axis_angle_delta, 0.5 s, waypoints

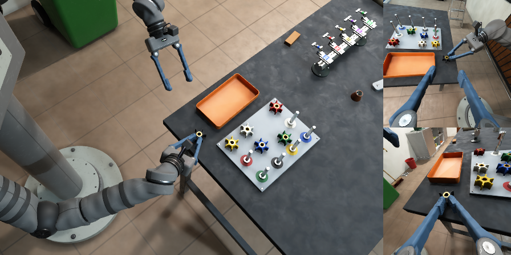R 631 -14 820, 41 76 -50, 88 -47 0, 6. L 564 136 948, 40 -65 -64, -85 -53 1, 60. Camera 590 -486 1846, 2 45 -89, 100 3 4

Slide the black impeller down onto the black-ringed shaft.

right position: 0.0 0.0 2.1; rotation: -0.64 0.40 -0.66 0.1; gripper: 0.0
left position: 0.0 0.0 0.0
